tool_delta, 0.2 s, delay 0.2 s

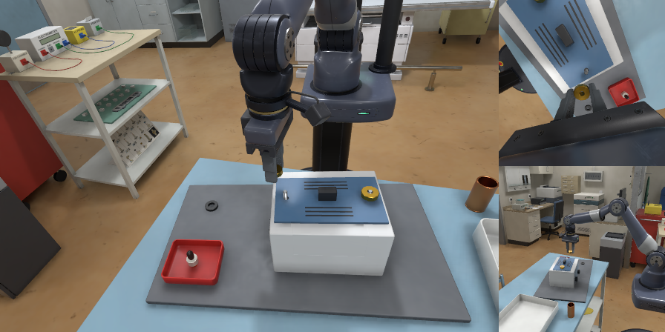R 4 355 419, 0 100 1, -35 1 -94, 29. Base. Camera 1345, -7 63 77, 99 12 0

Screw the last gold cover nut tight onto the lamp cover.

R523517512500500489494 B500500500
